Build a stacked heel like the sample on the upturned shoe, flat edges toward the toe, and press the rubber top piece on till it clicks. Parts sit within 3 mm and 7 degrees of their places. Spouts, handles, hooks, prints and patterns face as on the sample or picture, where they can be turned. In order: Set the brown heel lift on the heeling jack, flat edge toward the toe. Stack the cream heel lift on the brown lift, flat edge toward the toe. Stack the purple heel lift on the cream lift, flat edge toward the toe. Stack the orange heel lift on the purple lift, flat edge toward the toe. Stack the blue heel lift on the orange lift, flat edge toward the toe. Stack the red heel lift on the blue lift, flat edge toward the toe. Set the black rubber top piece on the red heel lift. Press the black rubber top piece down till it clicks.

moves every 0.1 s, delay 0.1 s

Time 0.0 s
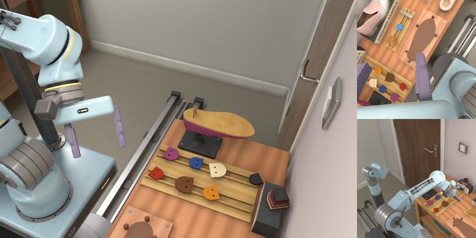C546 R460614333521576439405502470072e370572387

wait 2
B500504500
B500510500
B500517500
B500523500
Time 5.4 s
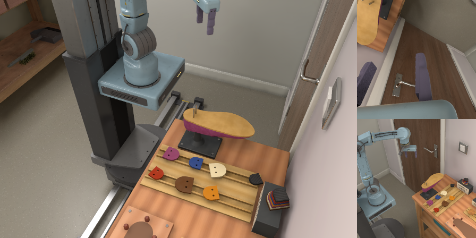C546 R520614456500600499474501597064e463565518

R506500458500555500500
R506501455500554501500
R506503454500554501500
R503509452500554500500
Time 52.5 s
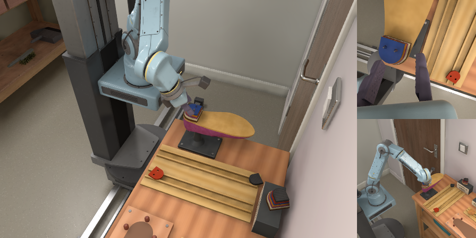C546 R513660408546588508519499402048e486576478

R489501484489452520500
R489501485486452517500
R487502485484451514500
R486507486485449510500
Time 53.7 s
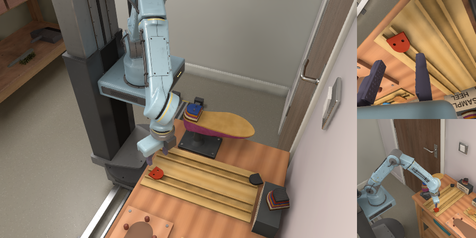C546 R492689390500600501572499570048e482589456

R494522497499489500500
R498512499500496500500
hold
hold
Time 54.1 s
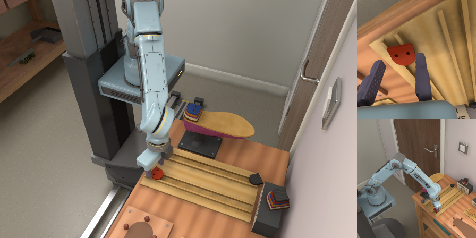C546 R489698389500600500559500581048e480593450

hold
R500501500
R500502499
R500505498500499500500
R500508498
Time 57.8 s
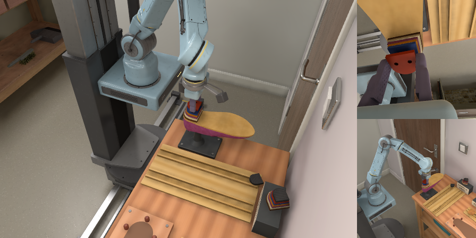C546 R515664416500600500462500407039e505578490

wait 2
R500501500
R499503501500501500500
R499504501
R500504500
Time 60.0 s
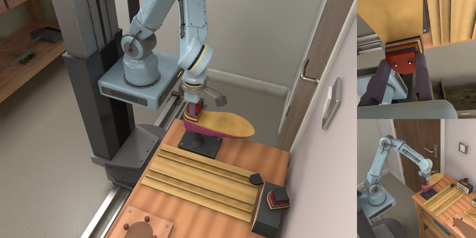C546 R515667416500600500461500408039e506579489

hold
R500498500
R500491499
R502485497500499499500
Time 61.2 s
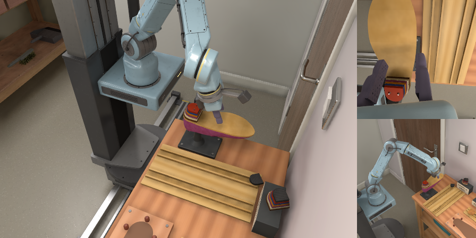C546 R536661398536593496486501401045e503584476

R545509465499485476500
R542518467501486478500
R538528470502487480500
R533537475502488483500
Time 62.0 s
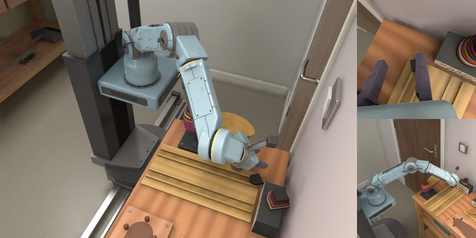C546 R566682375576563517522500402045e504619439

R500529500500500499500
R499517500
R500507500
hold
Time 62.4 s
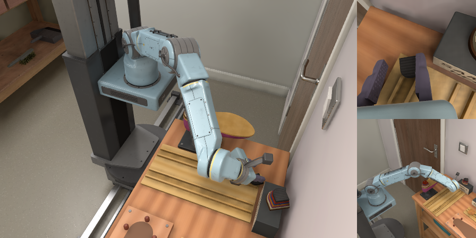C546 R566696375577561518523500403045e505627435

hold
hold
R500503499
R501506498
R501509499500501500500
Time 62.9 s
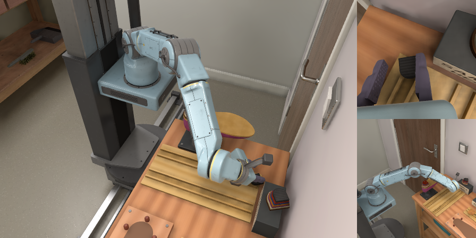C546 R567696375577561518522500403045e505627435

R501511500
R500510500
R500507499
R500503500
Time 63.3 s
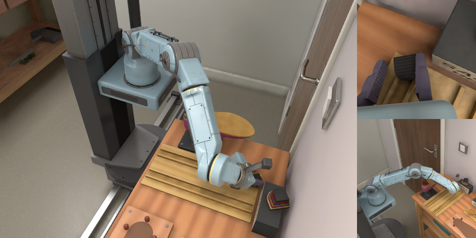C546 R567701374577561517522500402045e506630434

hold
hold
R500500500500500500483
hold
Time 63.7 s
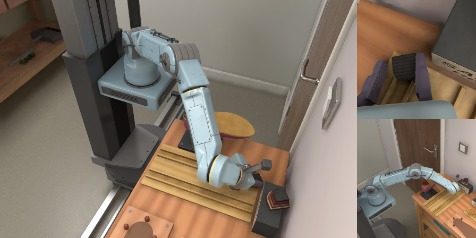C546 R567701374577561517522500402045e506630434

hold
hold
R500499500
R500494500
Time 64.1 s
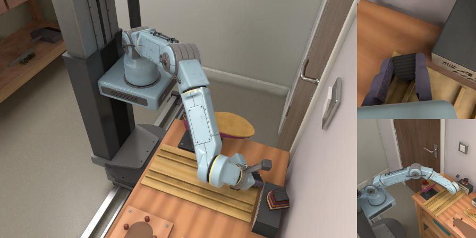C546 R567701374577561517522500402035e506630434

R500485500500500500490
R500472500
R499460501
R494453505500502500500
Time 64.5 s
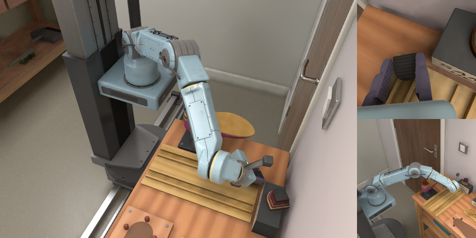C546 R567695374577561517522500402035e505627435

R488453509500504500500
R481456515500506500500
R476460519500508500500
R472466523500509500500
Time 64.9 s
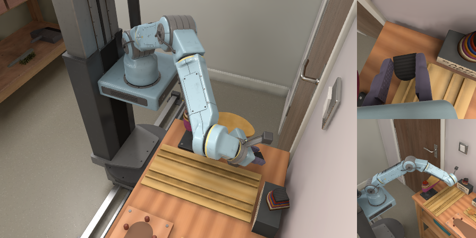C546 R562675378578561513516500401034e502610443

R469470525500510500500
R466478527500511500500
R464485530501512500500
R462493531501513501500
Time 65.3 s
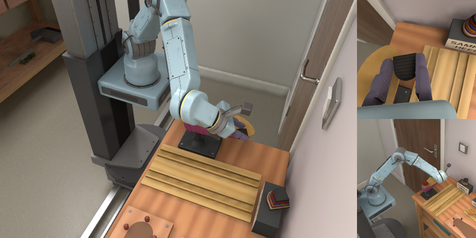C546 R549662389579561500501500400034e494591458

R462498531500513501500
R462501532500513500500
R462501532500513500500
R463501531500513500500
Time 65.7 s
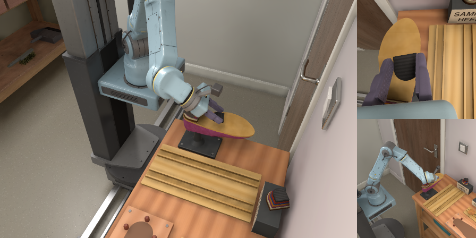C546 R532660402578561485481500402034e485578474

R466501529501512500500
R474504522501509500500
R484507513500505501500
R493506506500502501500
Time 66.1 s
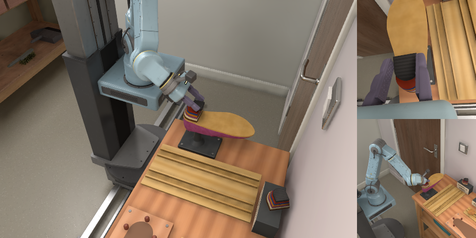C546 R518661415574561472464500407034e477571486

R498502502500501500500
hold
hold
hold
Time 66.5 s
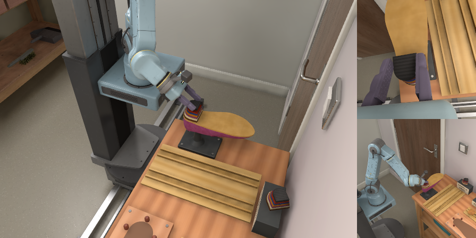C546 R516663416573561470462500408035e477571487

hold
R501500500500500499500
R501501500499500496500
R500502499498500495500
R500503499
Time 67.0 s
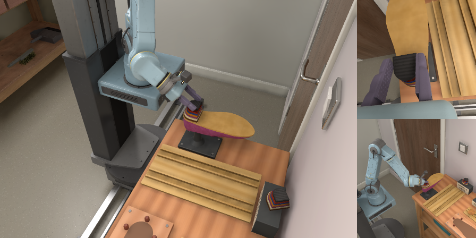C546 R516663416575558469462500407035e477571486

R500503500
R500503500
R500503500
hold
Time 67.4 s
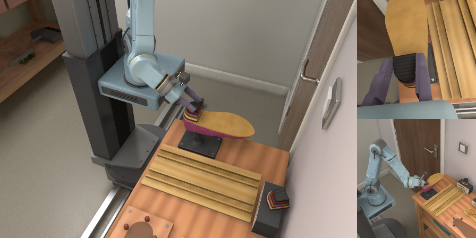C546 R516664416576557469462500407035e477572485

hold
R500502500
R501503500
R501504500
R501505500
R501506500
R501507500
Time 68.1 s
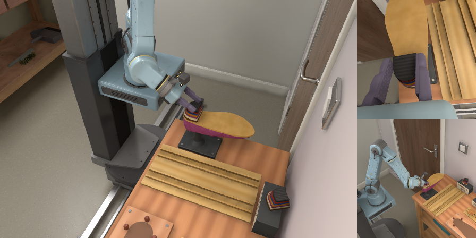C546 R516664416576556469462501408035e477572484

hold
hold
hold
R501508499
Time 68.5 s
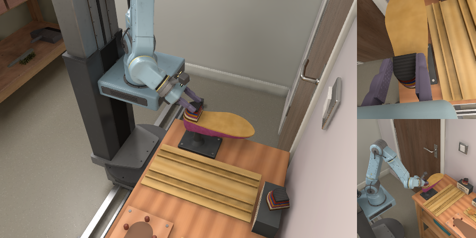C546 R516664416577556469462501408035e477572484

R501509499
hold
R502508500
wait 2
R501506500
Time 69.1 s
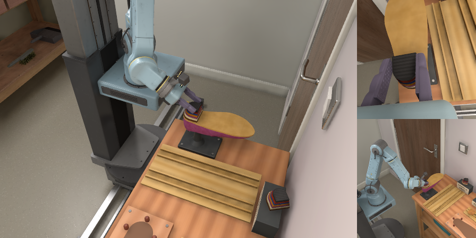C546 R516665416577556469462501408035e478572483

R500503500
R500501500
R500500500
hold
R500500500500500500510
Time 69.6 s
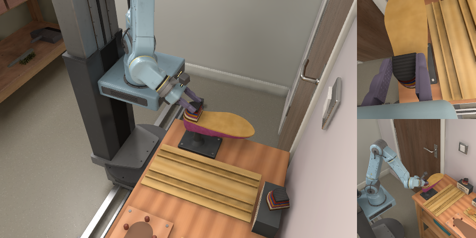C546 R516665416576557469462500407035e477572484

R499498499500500500506
R499495499
R499492499
R500491500
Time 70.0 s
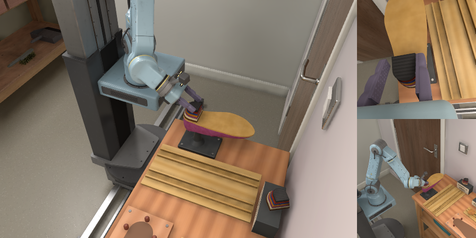C546 R516664416576557469462500407041e477572485

R501494503500500502500
R502497506501500503471
R502500508501500503500
R501503507501500503500
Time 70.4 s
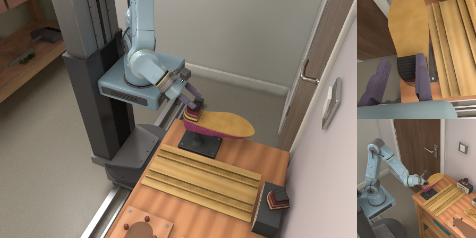C546 R516661417575559469462500407035e476570488

R500505504501500502500
R500505501
R500506500
R501506500
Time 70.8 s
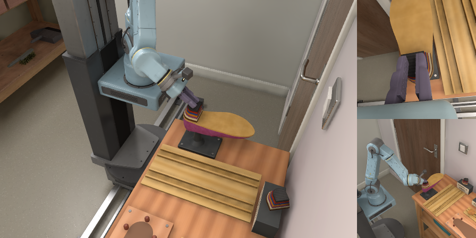C546 R516662419573561470462500408013e476570489

R502508500
R502511500
R502513500
R503514499
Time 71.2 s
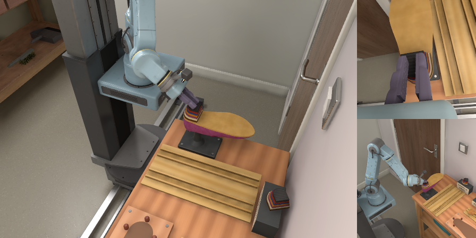C546 R516663419574560469462500408012e476570488

R504516499
R504518499
hold
hold
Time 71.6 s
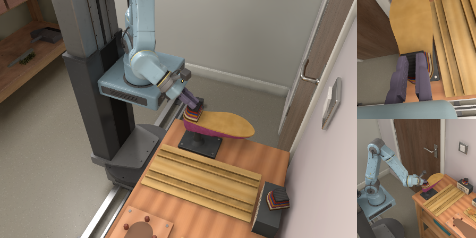C546 R516663419575559469462500408012e477571487

R503513499
R502508500
R502502500
R501498500
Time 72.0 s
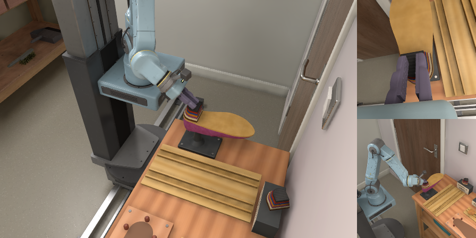C546 R516663419574559469462500408013e476571488

R500496499
R499495497500500501531
R499498496
R500500495
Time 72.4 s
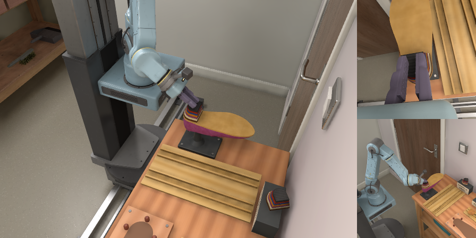C546 R516662418573561470462500408013e476570489

R499501495
R499502497
R500503499
R501504500
